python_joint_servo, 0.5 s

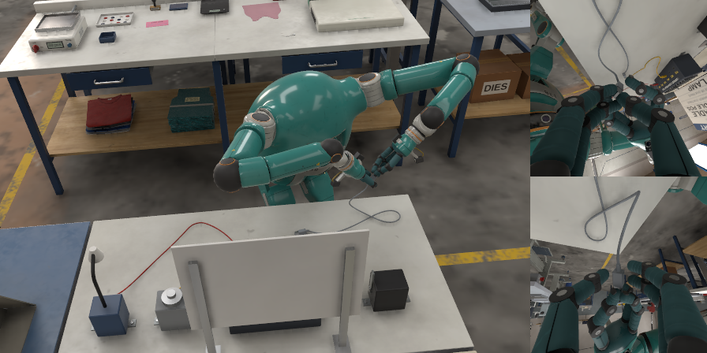R joints 119 74 -70 128 111 -50 -99, 401 -1 147, 0 65 -76, -100 1 0, 25, tips 0 -22 146, 12 20 146, -12 20 146. L joints 133 82 -91 125 -40 42 15, 403 29 168, -10 -74 -66, 82 -44 36, 0, tips 0 6 144, 12 -10 147, -12 -2 144. Torso joints 347. Base. Camera 1350 -842 1207, -69 34 -64, 48 88 -5
right.servo_j([2.072, 1.285, -1.227, 2.240, 1.935, -0.873, -1.733])
right.gripper.move(0.025)
right.move_thumb(0.000, -0.022, 0.146)
right.move_index(0.012, 0.020, 0.146)
right.move_middle(-0.012, 0.020, 0.146)
left.servo_j([2.315, 1.438, -1.588, 2.179, -0.703, 0.740, 0.267])
left.gripper.move(0.000)
left.move_thumb(0.000, 0.006, 0.144)
left.move_index(0.012, -0.010, 0.147)
left.move_middle(-0.012, -0.002, 0.144)
torso.move(0.347)
base.move(0.000, 0.000, 0.000)

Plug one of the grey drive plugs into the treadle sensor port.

right.move_thumb(0.000, -0.022, 0.145)
left.servo_j([2.234, 1.442, -1.485, 2.191, -0.755, 0.763, -0.096])
left.move_thumb(0.000, -0.003, 0.140)
left.move_index(0.012, 0.005, 0.141)
left.move_middle(-0.012, 0.003, 0.142)
